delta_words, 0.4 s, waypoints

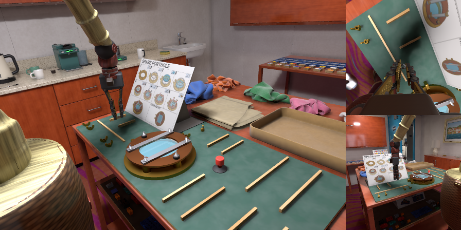R -272 384 946, 0 100 0, 97 0 23, 14. Base. Camera 487, -3 40 92, 100 8 0

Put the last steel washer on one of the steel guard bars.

R right 114 up 17 near 84 cw 26 close 2
